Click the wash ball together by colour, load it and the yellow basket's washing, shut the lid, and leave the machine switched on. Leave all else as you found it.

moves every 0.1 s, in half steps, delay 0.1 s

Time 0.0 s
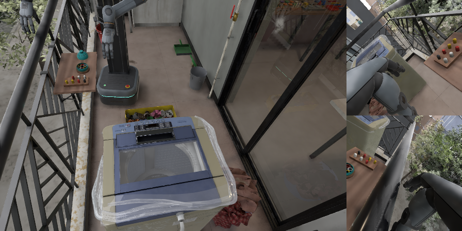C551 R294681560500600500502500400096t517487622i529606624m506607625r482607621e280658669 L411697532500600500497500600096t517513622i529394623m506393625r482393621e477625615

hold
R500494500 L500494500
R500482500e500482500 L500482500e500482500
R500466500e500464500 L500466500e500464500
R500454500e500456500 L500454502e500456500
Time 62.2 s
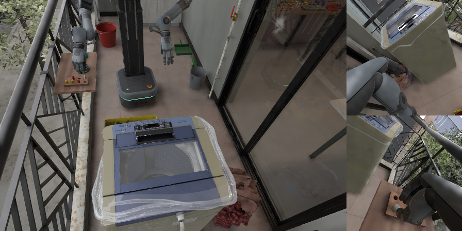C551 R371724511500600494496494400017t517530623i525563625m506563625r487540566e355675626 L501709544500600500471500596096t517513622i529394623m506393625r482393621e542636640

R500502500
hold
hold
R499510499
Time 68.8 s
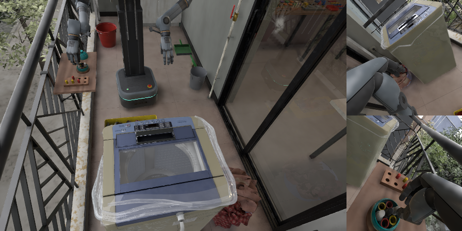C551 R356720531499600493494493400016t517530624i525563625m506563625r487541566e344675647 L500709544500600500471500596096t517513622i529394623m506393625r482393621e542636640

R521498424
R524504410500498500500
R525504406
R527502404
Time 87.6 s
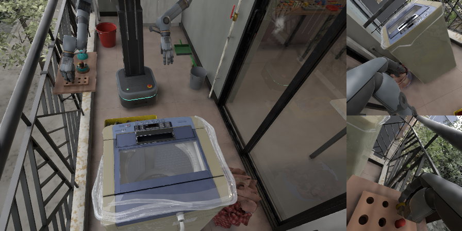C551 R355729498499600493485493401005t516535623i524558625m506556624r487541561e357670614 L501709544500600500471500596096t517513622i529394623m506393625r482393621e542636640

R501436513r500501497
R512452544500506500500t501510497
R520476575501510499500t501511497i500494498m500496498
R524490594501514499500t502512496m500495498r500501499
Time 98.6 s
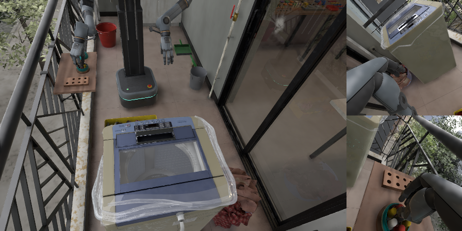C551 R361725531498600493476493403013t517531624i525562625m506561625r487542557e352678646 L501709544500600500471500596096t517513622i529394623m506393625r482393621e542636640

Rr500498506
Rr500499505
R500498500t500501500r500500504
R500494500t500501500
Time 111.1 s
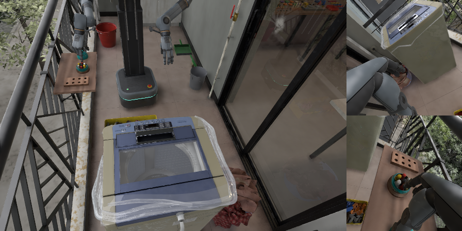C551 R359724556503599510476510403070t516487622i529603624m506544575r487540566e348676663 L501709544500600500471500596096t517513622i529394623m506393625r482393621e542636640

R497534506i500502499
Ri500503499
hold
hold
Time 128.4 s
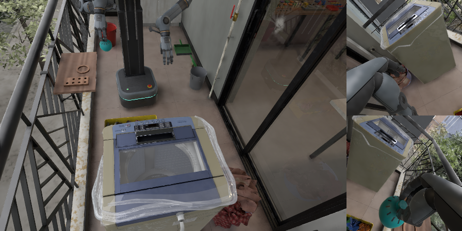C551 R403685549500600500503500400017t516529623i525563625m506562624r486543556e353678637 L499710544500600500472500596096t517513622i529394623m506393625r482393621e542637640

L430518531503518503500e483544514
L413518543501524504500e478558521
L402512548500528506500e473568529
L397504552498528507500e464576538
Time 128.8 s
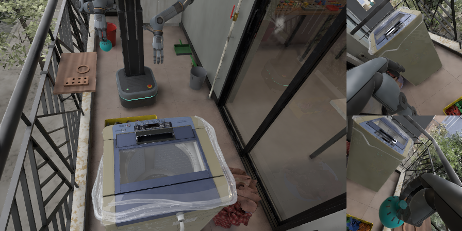C551 R403685549500600500503500400017t516529623i525563625m506562624r486543556e353678638 L483713552497600502487498599096t517513622i529394623m506393625r482393621e538646644

L399492554496526507500e455580549
L409480555493522507500e447582560
L427468551490518507500e441580568
L451460545490512507500e435574577
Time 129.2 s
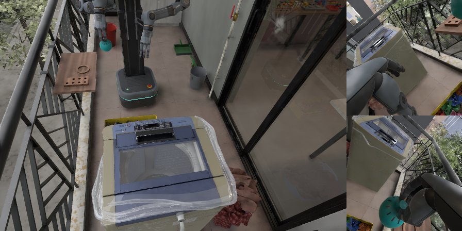C551 R403685549500600500503500400017t516529623i525563625m506562624r486543556e353678637 L460710565492600498507503600096t517513622i529394623m506393625r482393621e526667658

L480456539489506505500e429564582
L508458537490498501500e427554588
L533464534492492497500e425544587
L552472533494488494500e427530579
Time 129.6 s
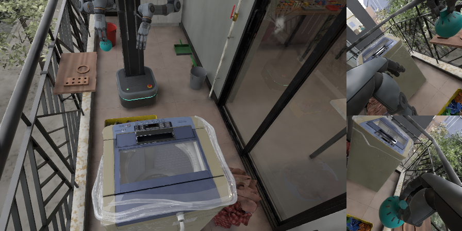C551 R403685549500600500503500400017t516529623i525563625m506562624r486543556e353678637 L461700573490599490507510599096t517513622i529394623m506393625r482393621e510679677

L563480536497486494500e431520572
L567488538502484493500e437512564
L564496538503486492500e445506553
L556500535504488490500e455502543
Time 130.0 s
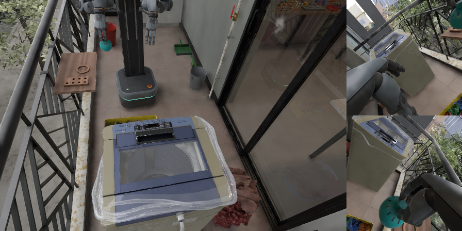C551 R403685549500600500503500400017t516529623i525563625m506562624r486543556e353678637 L474697580495599489497511599096t517513622i529394623m506393625r482393621e499682689

L543500528504490493500e468500528
L527500516503494494500e480500517
L513500507
L501500501
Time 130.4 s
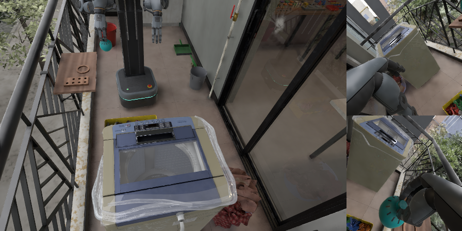C551 R403685549500600500503500400017t516529623i525563625m506562624r486543556e353678637 L482698585501600491492509599096t517513622i529394623m506393625r482393621e491682696

Rt502518495i499489496m500491496
hold
hold
B500500506
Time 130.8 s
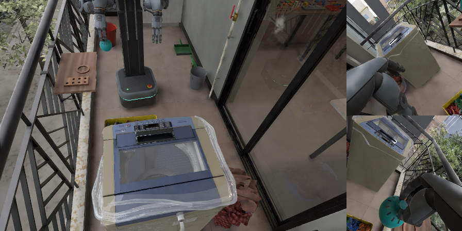C551 R403685549500600500503500400017t516528623i525563624m506561624r486543556e353678637 L482698585501600491492509599096t517513622i529394623m506393625r482393621e491682696

B500500520
R501498501 L501500501500498500500 B500500538
R504498502 B501500554
R506498500 L504500502 B501500563
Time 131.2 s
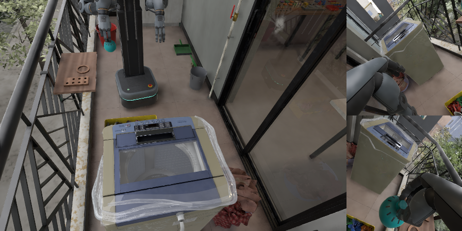C551 R416685548500600500513500401017t516528623i525563624m506561624r486543556e358678630 L491698591502600492482509598096t517513622i529394623m506393625r482393621e489682702

L504500502 B501500567
B501500565
R499498503 B501500559
B500500547
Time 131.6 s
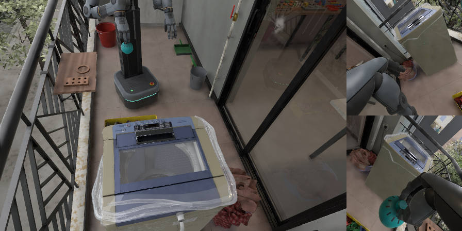C551 R443685548500600500532500405017t516528623i525563624m506561624r486543556e370678617 L509698605503600492463509592096t517513622i529394623m506393625r482393621e485682714

R498498501 B500500532
R497498499 B500500515
L497500497 B500500509
R495500498 B500500519
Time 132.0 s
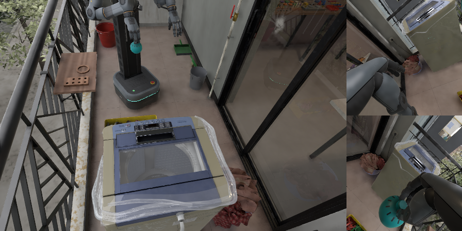C551 R452685549500600500538500408017t516528623i525563624m506561624r486543556e375678614 L514698610504600492457509590096t517513622i529394623m506393625r482393621e483682717

R498500501 B501500539
L503500503 B501500556
R508498503 L506500504 B501500565
B501500566
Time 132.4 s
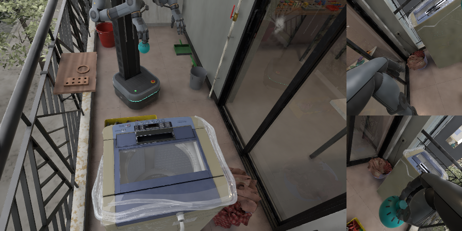C551 R472685554500600500552500414017t516528623i525563624m506561624r486543556e385678606 L524698623505600493444509582096t517513622i529394623m506393625r482393621e477682725

B501500563
B500500556
B500500544
B500500528
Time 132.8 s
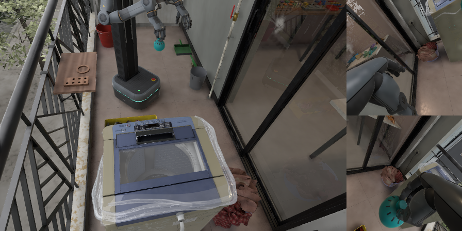C551 R494685563500600500565500424017t516528623i525563624m506561624r486543556e399678600 L532698641506600494431509572096t517513622i529394623m506393625r482393621e470682732

R498498500 B501500512
R496498498 L500500498 B505500509
L498500496 B513500521
R504500498 L502500498 B521501540
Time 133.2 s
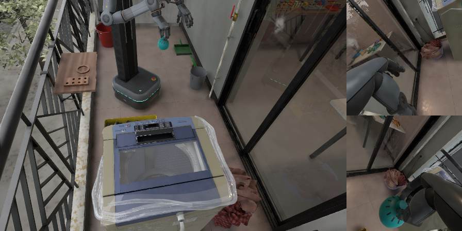C551 R500685565500600500569500427017t516528623i525563624m506561624r486543556e405678598 L535697644507600494428509569096t517513622i529394623m506393625r482393621e469682733

B527501556
B532502564
R506500504i499491497 L504502504 B535502569
B535502570
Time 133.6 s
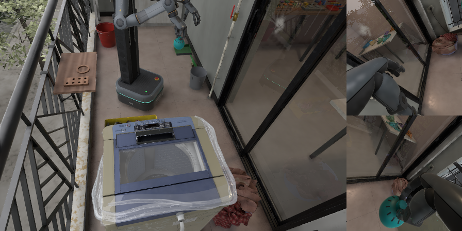C551 R534685574500600500581500441017t516528623i525563624m506561624r486543556e433678588 L554698658507600496416509554096t517513622i529394623m506393625r482393621e471682733

B534502566
B531502560
B526502550
B519501536
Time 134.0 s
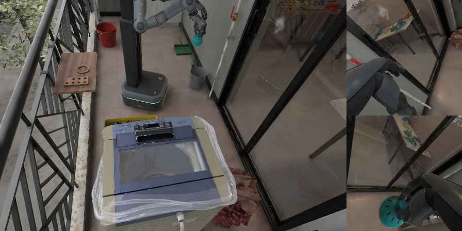C551 R564685589500600500591500458017t516528623i525563624m506561624r486543556e463678585 L568698676508600497408509537096t517513622i529394623m506393625r482393621e473682734

R494496500 B511501519
R491496497 L494496498 B506501504
L493496495 B509500492
B519500481
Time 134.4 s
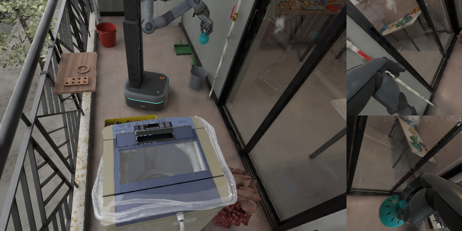C551 R570685591500600500592500460017t516528623i525563624m506561624r486543556e469678584 L571697678509600497407509535096t517513622i529394623m506393625r482393621e476682734

B531500470
R511506498 L511506498499502502500 B542499461
B551498453
B558497447
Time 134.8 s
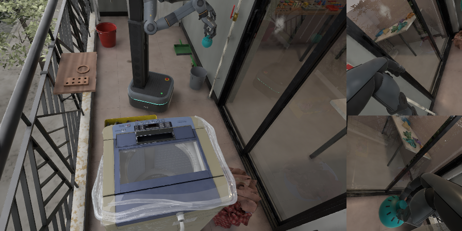C551 R578685577500600500587500451017t516528623i525563624m506561624r486543556e477678580 L589698663508600496411509545096t517513622i529394623m506393625r482393621e499682728

R497498495 B562497444
B564497443
B565496442
B562496443
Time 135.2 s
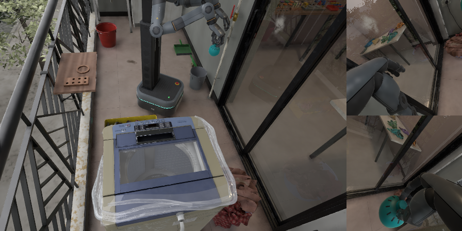C551 R587685551500600500577500436017t516528623i525563624m506561624r486543556e488678572 L613698634507600495420509560096t517513622i529394623m506393625r482393621e536682714

L500500498 B557497449
B551498457
B543498463
B533498471
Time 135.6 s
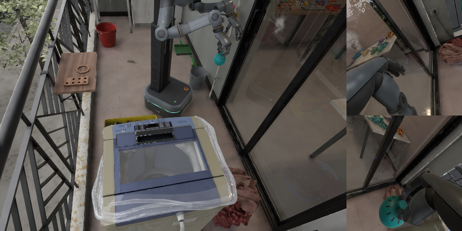C551 R591685529500600500567500426017t516528623i525563624m506561624r486543556e496678564 L629698607506600494430508571096t517513622i529394623m506393625r482393621e563682698

R498496504 B522499482
R499496506 L495496506 B510499494
B506499497
B513499489
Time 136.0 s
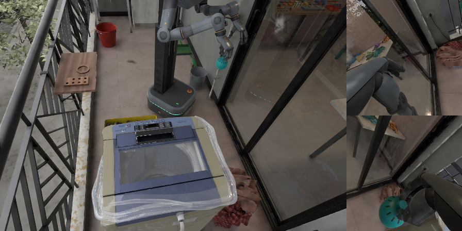C551 R592685523500600500565500424017t516528623i525563624m506561624r486543556e499678561 L632698600506600494432509573096t517513622i529394623m506393625r482393621e571682693

L500500502 B525499477
R505504491 L507506491 B537498467
B548498460
B555497455
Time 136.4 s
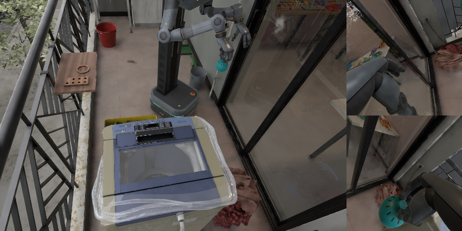C551 R592685509500600500557500418017t516528623i525563624m506561624r486543556e502678556 L639698581505600493440509579096t517513622i529394623m506393625r482393621e587682680

L502500498 B560497450
R496498501 B563497447
B565496446
B563496446
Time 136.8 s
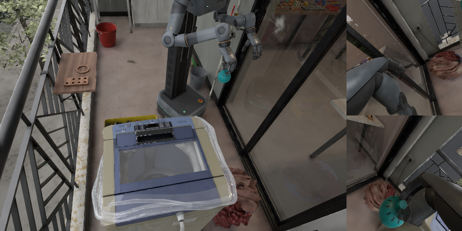C551 R590685483500600500543500410017t516528623i525563624m506561624r486543556e509678544 L649698547504600492453509588096t517513622i529394623m506393625r482393621e613682652

B560497450
B554497456
B547498460
B537498468
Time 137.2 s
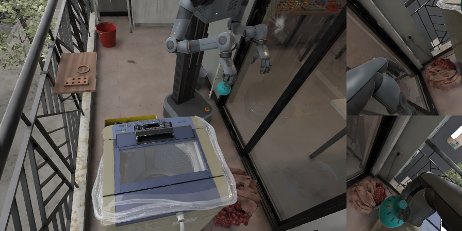C551 R585685459500600500529500404017t516528623i525563624m506561624r486543556e514678532 L652698513503600492467508594096t517513622i529394623m506393625r482393621e632682624

R498496505 B527499479
B515499489
R501496506 L500496507 B507499496
B509499492
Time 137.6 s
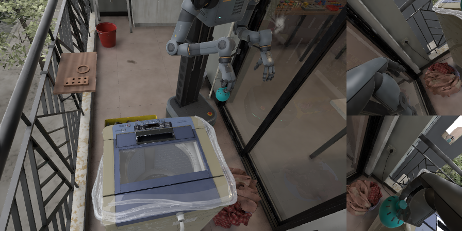C551 R583686451500600500525500403017t516528623i525563624m506561624r486543556e515678528 L653698503502600492471508595096t517513622i529394623m506393625r482393621e637682614

L499498506 B519499481
R500500496 B531499471
R500506486 B542498466
B552498460
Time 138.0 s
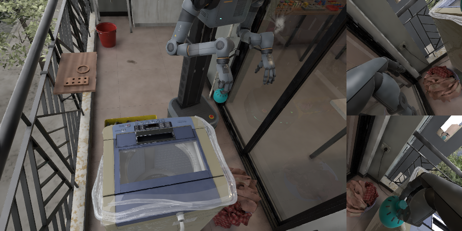C551 R578684444500600499518499402017t516528623i525563624m506561624r486543556e516678524 L651697491502600491478509597096t517513622i529394623m506393625r482393621e642682604

B558497454
L499500498 B562497450
R497498503 B563497447
B563497448
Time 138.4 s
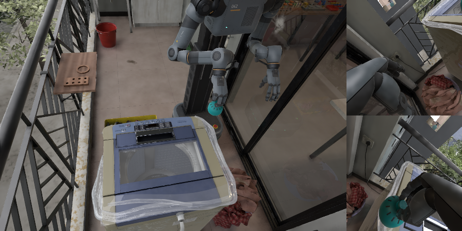C551 R565685419500600500501500400017t516528623i525563624m506561624r486543556e517678508 L645698452500600491495509599096t517513622i529394623m506393625r482393621e657682562

B561497449
B558497452
B551498458
B542499467
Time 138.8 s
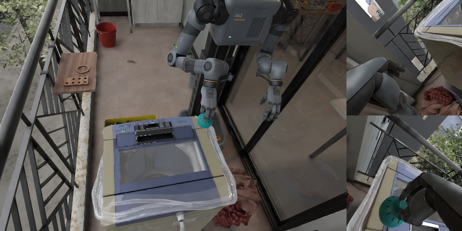C551 R549685399500600500485500401017t516528623i525563624m506561624r486543556e516678495 L634698419499600492510508599096t517513622i529394623m506393625r482393621e663682527

R501496506 B531499476
B519500484
L503496509 B508500494
hold
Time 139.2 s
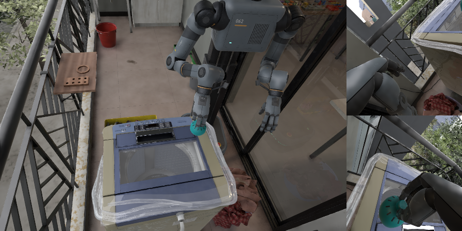C551 R543685392500600500480500402017t516528623i525563624m506561624r486543556e516678490 L628698408499600492515508598096t517513622i529394623m506393625r482393621e663682515

hold
hold
hold
hold
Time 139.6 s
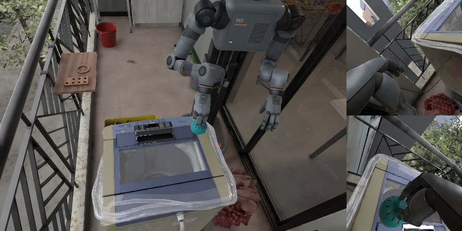C551 R544685393500600500480500402017t516528623i525563624m506561624r486543556e516678490 L629697410498600491515509598096t517513622i529394623m506393625r482393621e664682515

hold
hold
hold
R502498501
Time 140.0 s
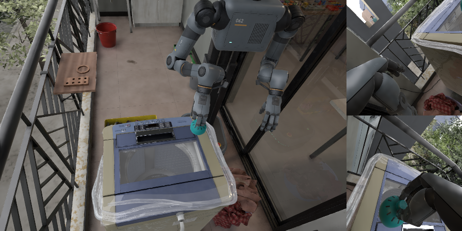C551 R544685393500600500480500402017t516528623i525563624m506561624r486543556e516678490 L629698409499600491515509598096t517513622i529394623m506393625r482393621e664682515

R500500500
hold
B500500493
B500500480
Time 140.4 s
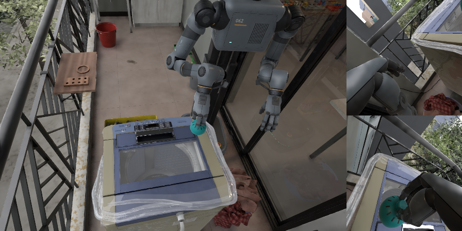C551 R543685393500600500480500402017t516528623i525563624m506561624r486543556e516678491 L628698409498600491516509598096t517513622i529394623m506393625r482393621e664682515

R499498502 B499500462
L497500501 B499500448
R495498502 B499500437
L496498500 B499500431
